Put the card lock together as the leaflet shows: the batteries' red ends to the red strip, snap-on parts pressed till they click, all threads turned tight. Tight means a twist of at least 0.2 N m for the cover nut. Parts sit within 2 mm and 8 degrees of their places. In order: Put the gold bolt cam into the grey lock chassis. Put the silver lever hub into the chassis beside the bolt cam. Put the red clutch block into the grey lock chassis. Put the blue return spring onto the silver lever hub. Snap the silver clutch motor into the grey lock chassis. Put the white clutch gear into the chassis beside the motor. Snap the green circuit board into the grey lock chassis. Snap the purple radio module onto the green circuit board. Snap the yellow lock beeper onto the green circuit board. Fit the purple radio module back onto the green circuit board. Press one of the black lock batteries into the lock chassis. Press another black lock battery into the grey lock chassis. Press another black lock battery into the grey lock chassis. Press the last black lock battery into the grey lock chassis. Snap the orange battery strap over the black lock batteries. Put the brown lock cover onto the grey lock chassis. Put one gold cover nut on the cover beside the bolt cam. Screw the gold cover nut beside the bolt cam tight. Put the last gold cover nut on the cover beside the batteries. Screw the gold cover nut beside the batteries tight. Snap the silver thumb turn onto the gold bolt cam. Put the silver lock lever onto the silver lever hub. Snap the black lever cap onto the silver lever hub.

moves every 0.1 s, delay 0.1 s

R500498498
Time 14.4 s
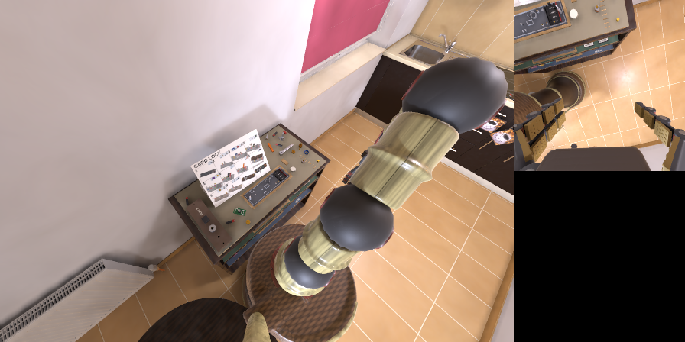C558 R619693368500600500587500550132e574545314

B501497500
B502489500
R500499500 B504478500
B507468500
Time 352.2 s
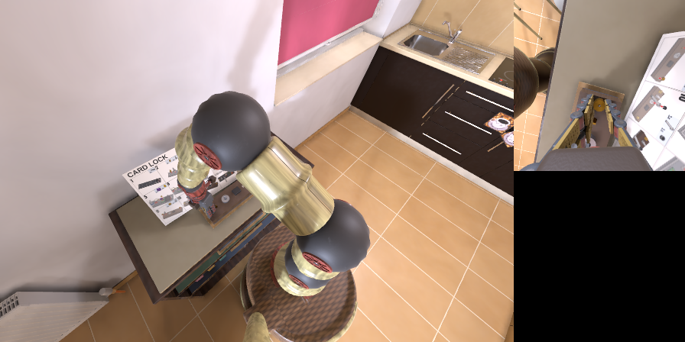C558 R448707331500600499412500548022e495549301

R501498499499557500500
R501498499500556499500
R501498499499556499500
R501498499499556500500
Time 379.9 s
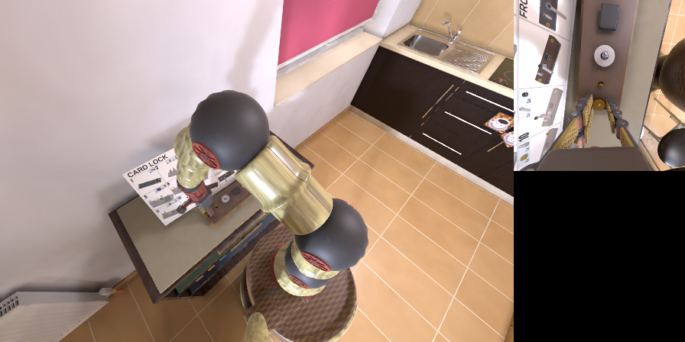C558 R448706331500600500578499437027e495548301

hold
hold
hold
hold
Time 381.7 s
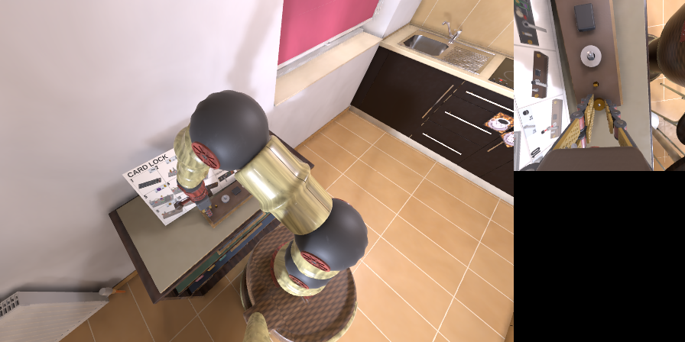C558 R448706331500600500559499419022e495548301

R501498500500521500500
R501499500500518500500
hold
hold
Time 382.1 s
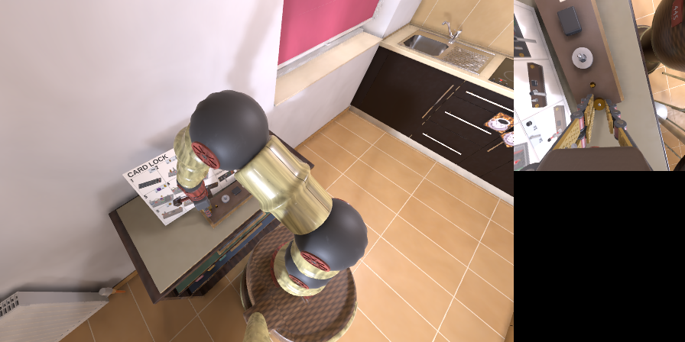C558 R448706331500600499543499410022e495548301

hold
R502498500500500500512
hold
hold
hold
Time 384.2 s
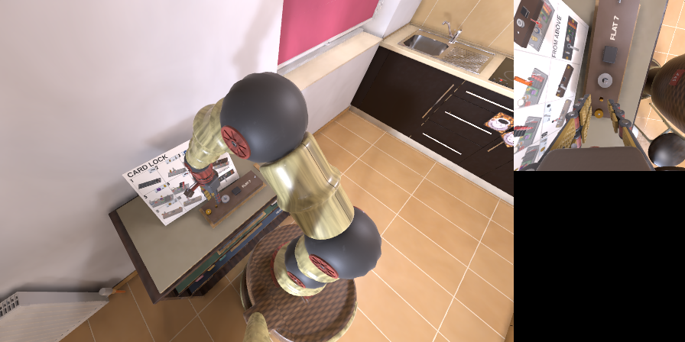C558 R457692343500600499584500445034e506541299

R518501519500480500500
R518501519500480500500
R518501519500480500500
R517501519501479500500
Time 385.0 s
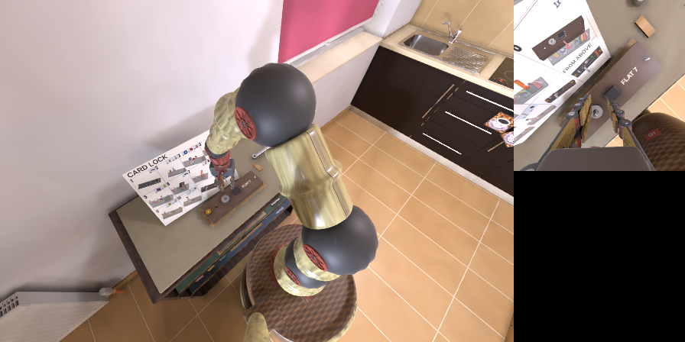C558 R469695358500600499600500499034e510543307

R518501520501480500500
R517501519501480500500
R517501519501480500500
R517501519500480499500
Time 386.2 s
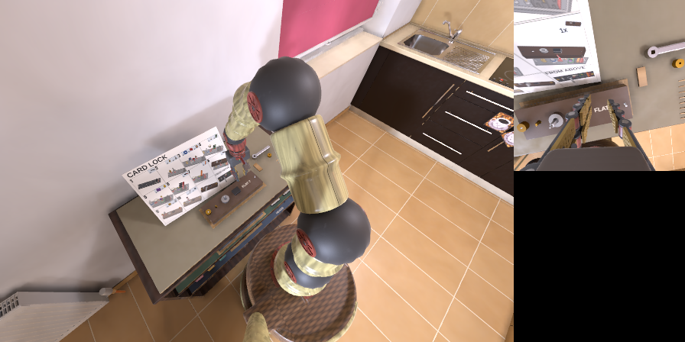C558 R482697374500600500585500553034e514546316

hold
R507499506500493500500
R512500513500486500500
R516501518500482501500
R517502519500481501500
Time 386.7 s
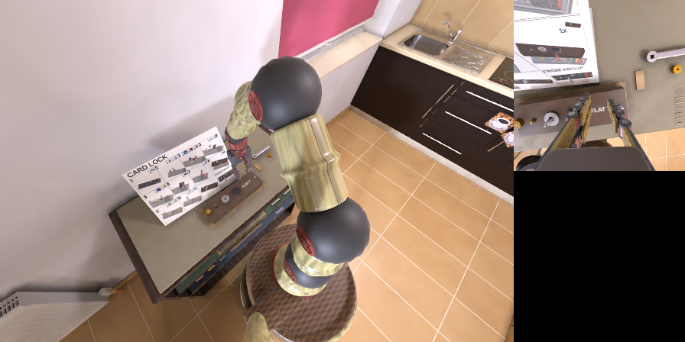C558 R484697376500600500581500558034e515546318

R518502519500480500500
R518501519500480500500
R518502518500480500500
R517501519501480500500
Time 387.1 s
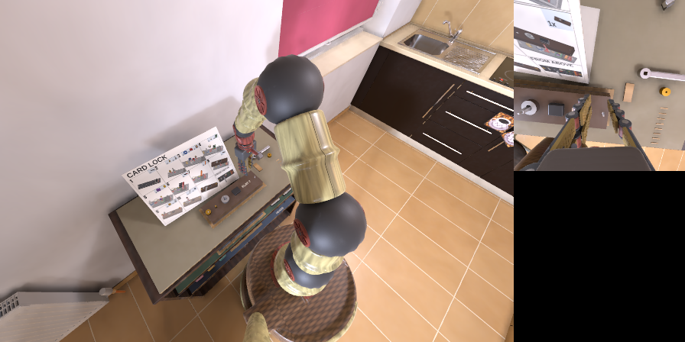C558 R490698384500600499563501578034e517549323

R517501518501480499500
R516501519501480500500
R516501519500480500500
R517502519500480500500
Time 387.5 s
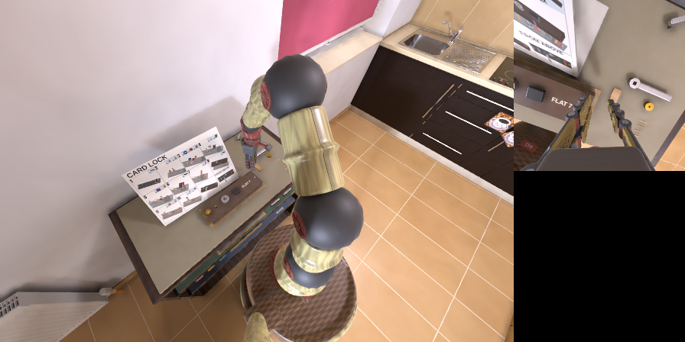C558 R496699392500600499539501592034e520551328

R517501519501480500500
R517501518501481500500
R516501518501481500500
R516501519500480500500
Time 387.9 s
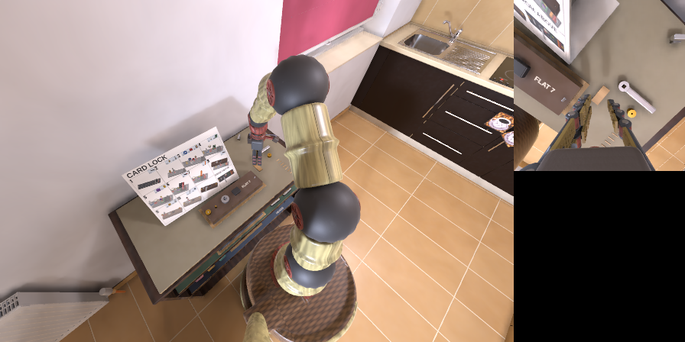C558 R503701400499600499508501600034e522553333

R516502519500480499500
R516502519501480499500
R516502518501480500500
R516502518501480500500
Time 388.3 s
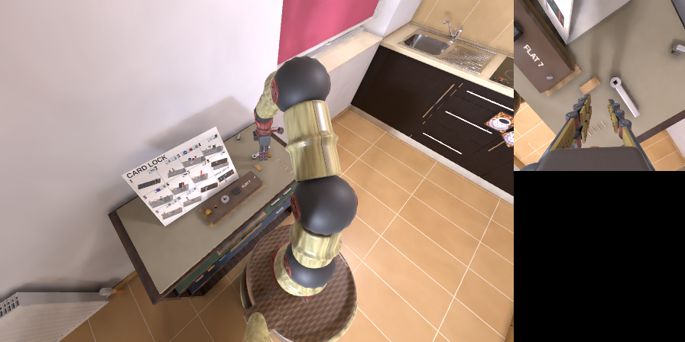C558 R509702408500600499483501599034e525557338

R516505517500481500500
R515508517500481500500
R513512515501480500500
R511514513501480500500
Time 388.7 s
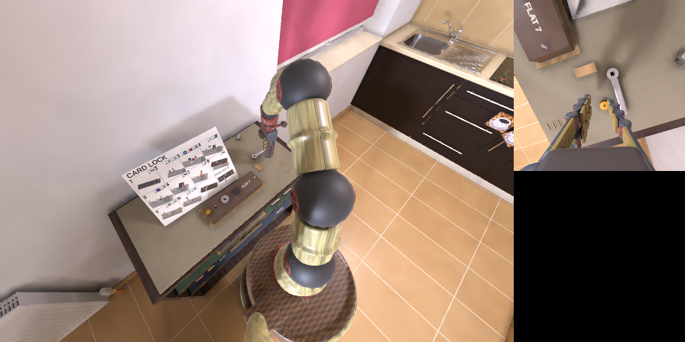C558 R515704415500600499457501590034e528561344

R507514507501484500500
R504512503501488500500
R501506500501493500500
R500501499
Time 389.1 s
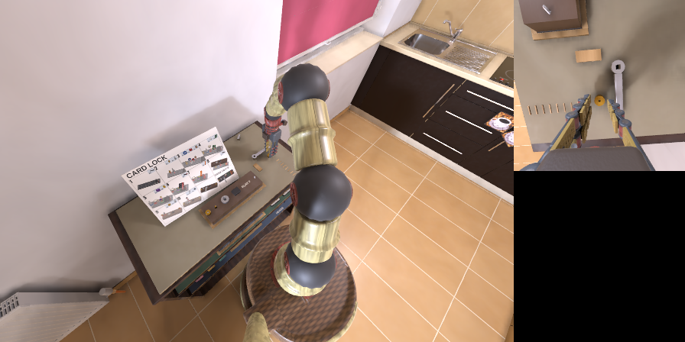C558 R519711420500600499434500575034e529566348

hold
hold
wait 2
R498498498
hold
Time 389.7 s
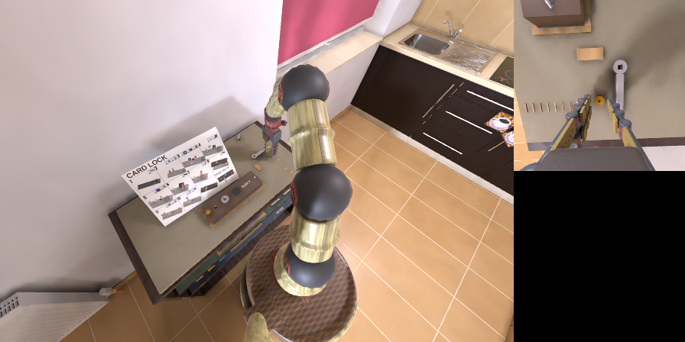C558 R519712420500600500433500574034e529566348

hold
hold
R500503499
R500507499500499499500
R500510498
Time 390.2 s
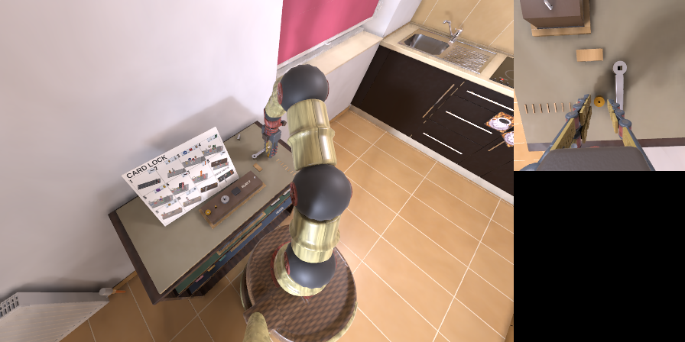C558 R519712420500600500433500574034e529566348

R499509499
R500507498
R500505499
hold
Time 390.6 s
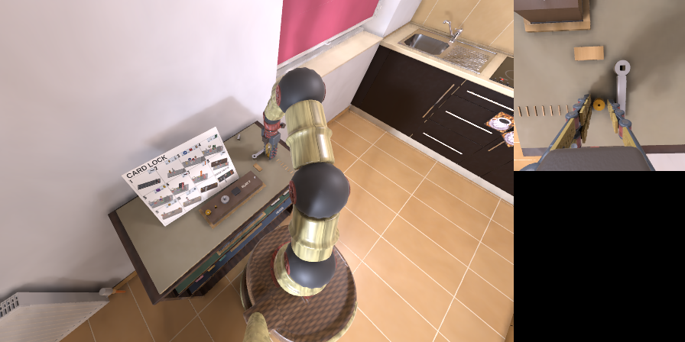C558 R519716420501600499432501573034e528569350

hold
hold
hold
R500498498500500500480
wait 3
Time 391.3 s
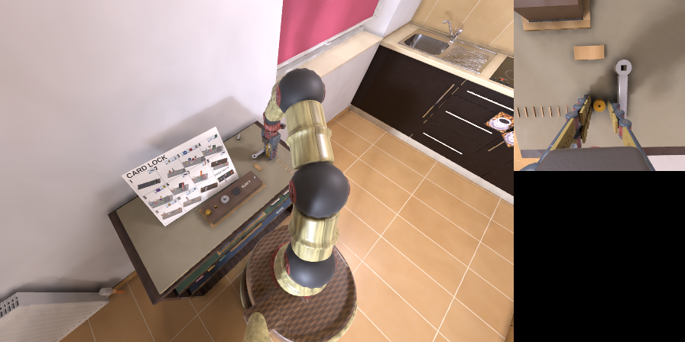C558 R519717420500600499432501573034e528569351

hold
hold
hold
hold
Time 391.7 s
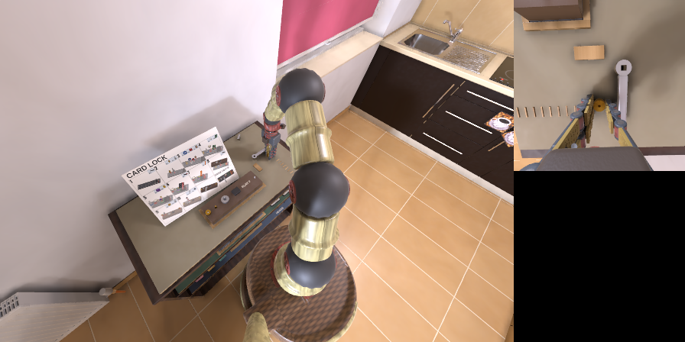C558 R519717420500600499432501573023e528569351

hold
hold
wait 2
R497490494501499500500
R494481488500496500500
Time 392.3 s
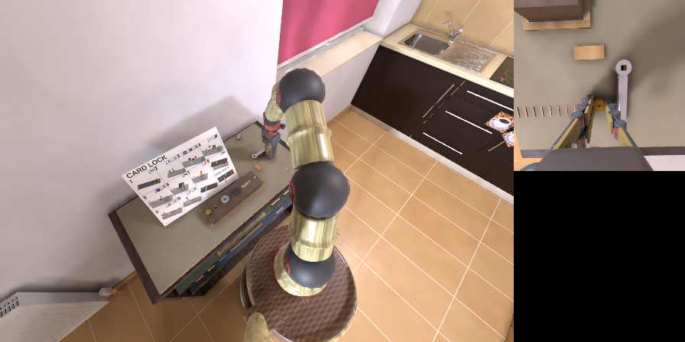C558 R519717420500600499432501573022e528569351

R487476473500490500500
R481478460499486500500
R476482451499483500500
R476483450499483500500
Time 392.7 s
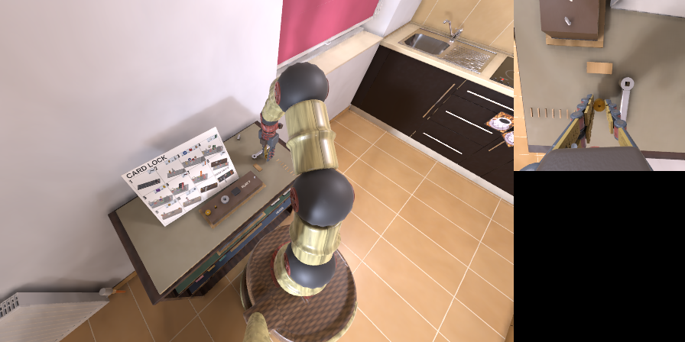C558 R514710411500600500424500565022e526561342

R476485451499483500500
R477485452499483500500
R478487454499484501500
R481488459499486501500
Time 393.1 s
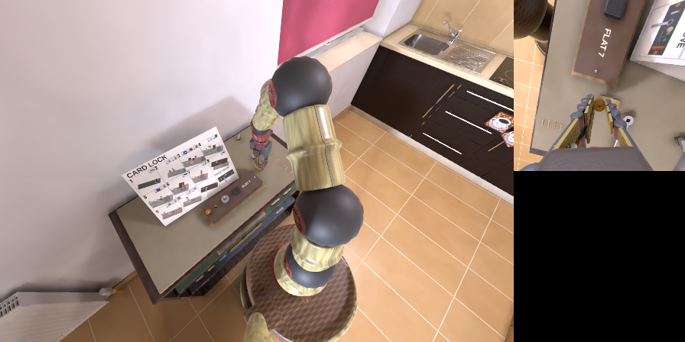C558 R505704392501600500411501545022e522552329

R486493470499490501500
R492497482499494500500
R496500492499497500500
R499500497
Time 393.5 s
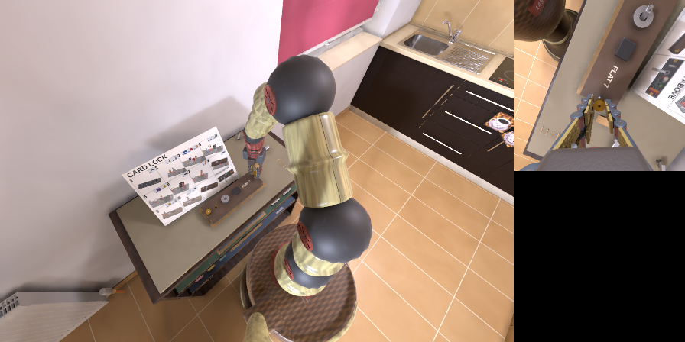C558 R499701379501600500405501531022e520547321

hold
hold
hold
hold
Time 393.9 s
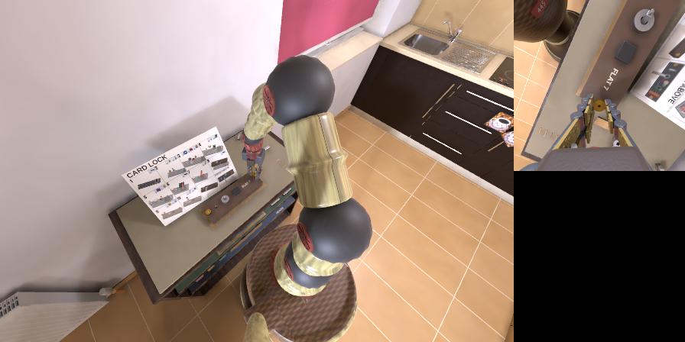C558 R499701378501600499405501530022e520547320

hold
R502499500
hold
hold
hold
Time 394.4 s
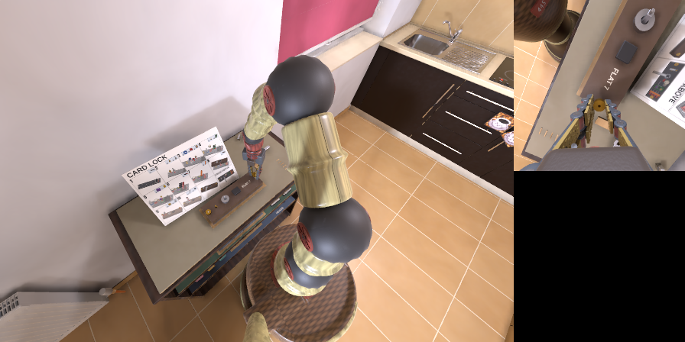C558 R499702378501600499405501530022e520548321

R500499499
R500501499
R501504499
R501505499
R501506499
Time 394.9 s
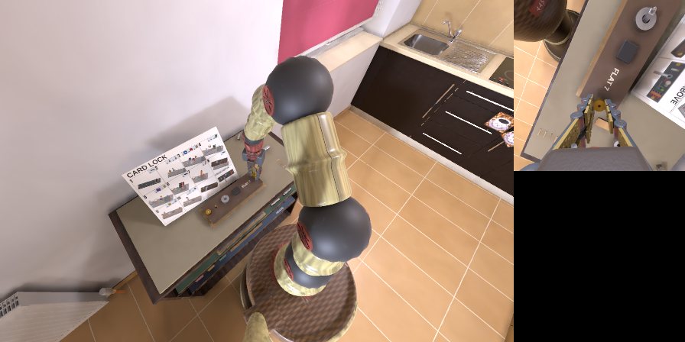C558 R499703378501600499405501530022e520548321

R500505500
hold
hold
R501498499
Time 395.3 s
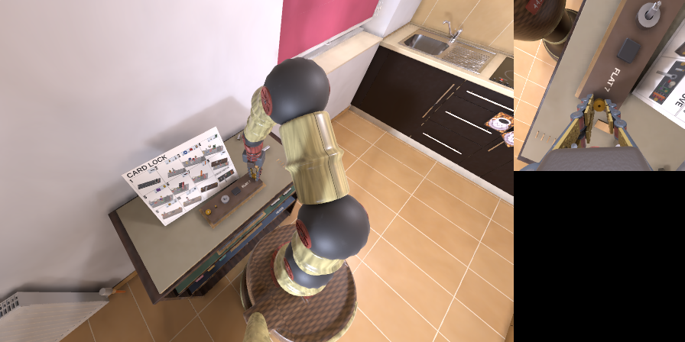C558 R499705378501600499405501530022e519549323

hold
hold
R501501499
R501503499
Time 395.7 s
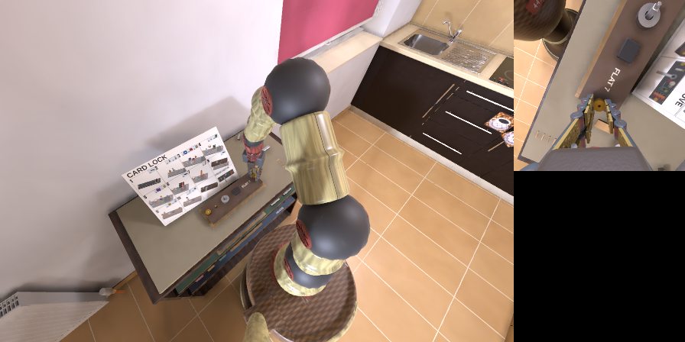C558 R499705378501600499405501530022e519549323

R501503499
R500502499
hold
hold
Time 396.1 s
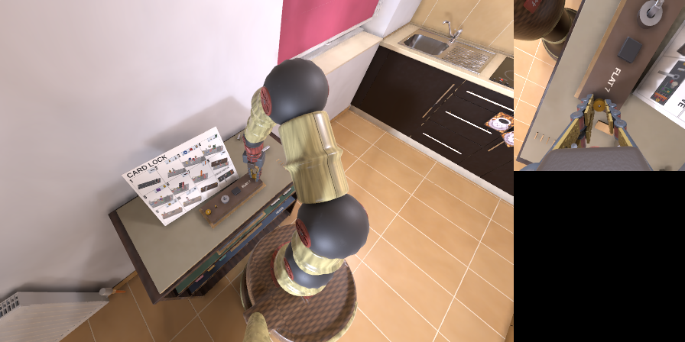C558 R499706378501600500405501530022e519550324

R500501499500523500500
R500501499500547500500
R500501499500559500500
R501501499500560500500
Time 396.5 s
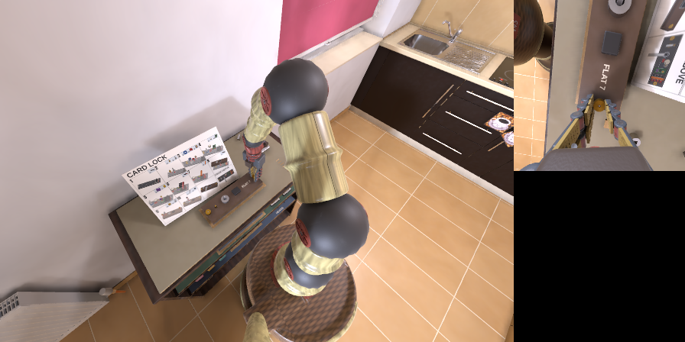C558 R499706379501600499418501557022e519550324

R501501499501560500500
R501500499501561500500
R501500499500561500500
R501500499500561500500
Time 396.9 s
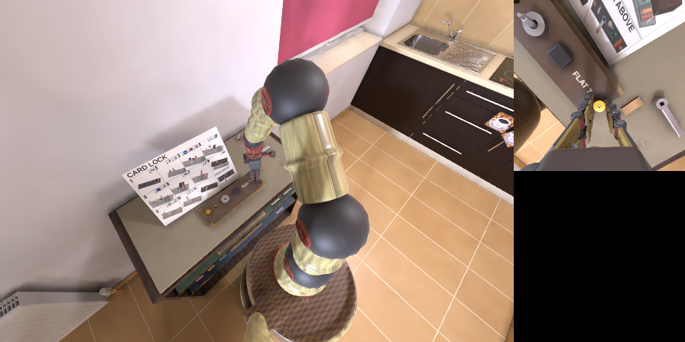C558 R499706379500600500497500600022e519550324

R501500499500560500500
R501500498501560500500
R501500498501560500500
R501500498500560500500
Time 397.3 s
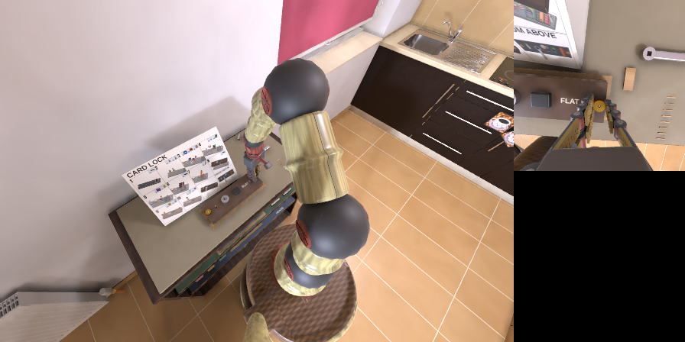C558 R499706379500600500572500569022e519550324

R500500498500560500500
R500500498500561500500
R500500498501561500500
R500500498501560500500
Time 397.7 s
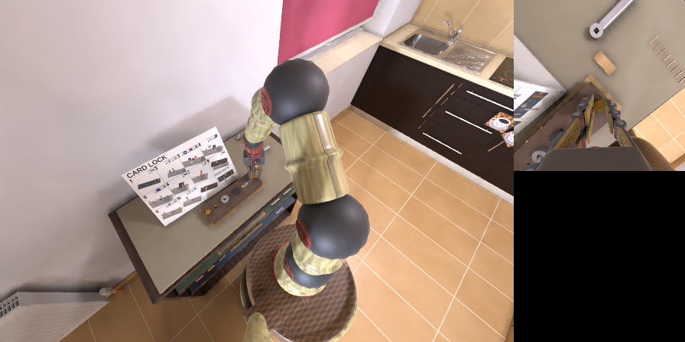C558 R499707379500600500600500503022e519550323

R500500498500560500500
R500500498500560500500
R500500498500560500500
R500500498501560500500
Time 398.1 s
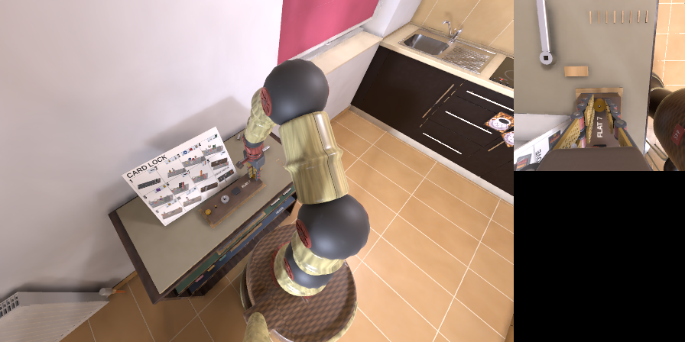C558 R499707379501600500562499421022e519550323

R499500498501561500500
R499500499501561500500
R499500499500560500500
R499500499501560500500
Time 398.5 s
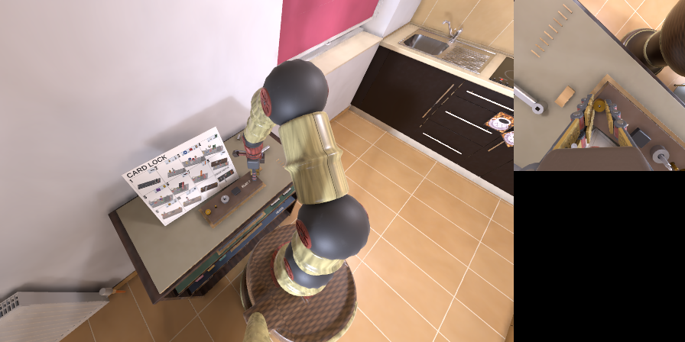C558 R499707379501600500483500402022e519550324

R499500499501560500500
R499500499501557500500
R500500499501537500500
R500500499501516500500
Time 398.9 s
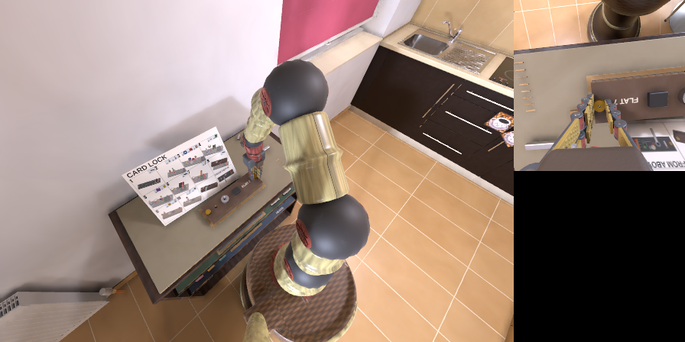C558 R499707379501600499422500437022e519551324

hold
hold
R500500499500500500510
R500500499500500500507
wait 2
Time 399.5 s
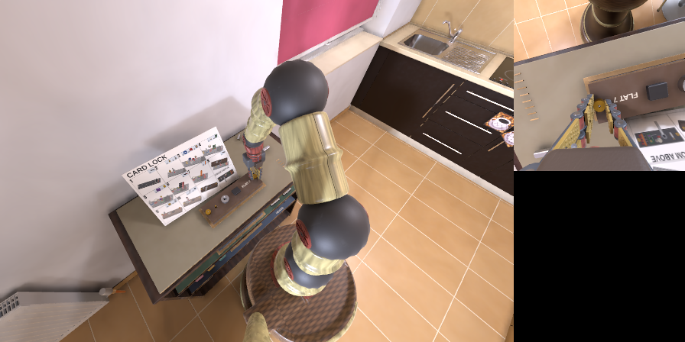C558 R499707379501600499414500449022e519551324

hold
hold
R501498499500496500500
R501498499500478500500
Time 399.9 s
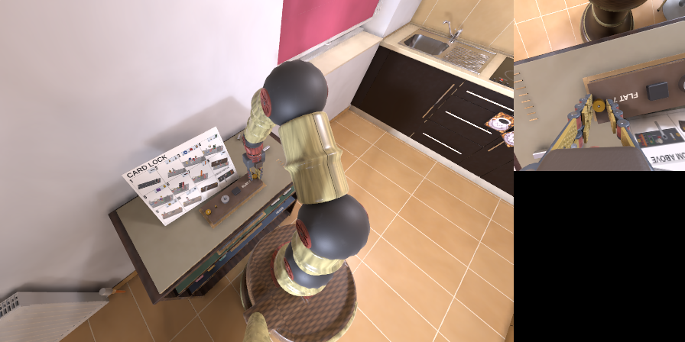C558 R499707378501600499414500448029e519551324

R501498500500458500500
R500498500500447500500
R500498499500444501500
R501499499500444501500
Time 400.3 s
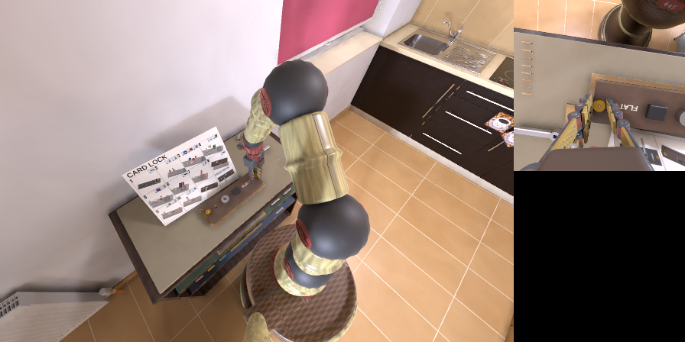C558 R499707379501600500448500415029e519551324

R501499499500444500500
R501499500500444500500
R500498500499444500500
R501498500499445500500
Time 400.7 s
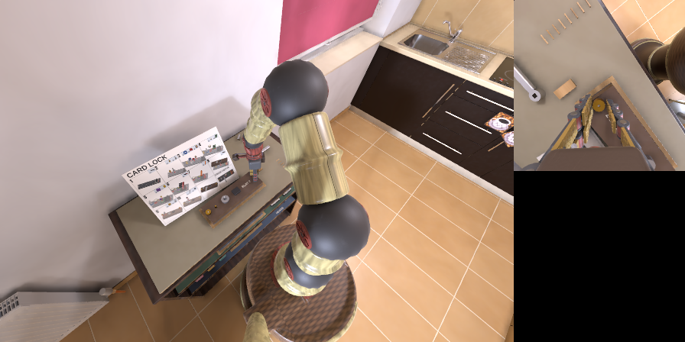C558 R499707378501600500524500403029e519550323

R501498499500444500500
R501499499500444500500
R501499499500444500500
R500499500499444500500
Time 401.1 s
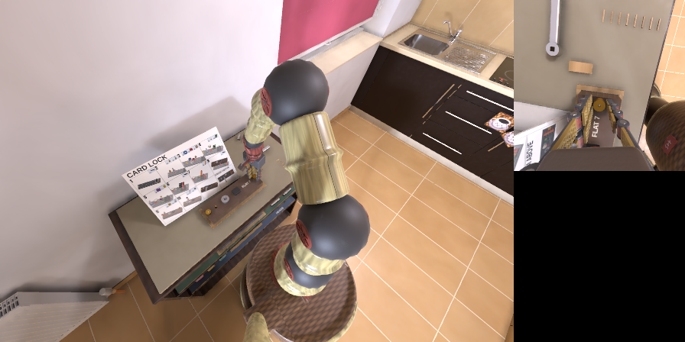C558 R499707378501600500585500448029e519550323

R501499499499444500500
R501498499500444500500
R501498499500445501500
R501498499500445500500
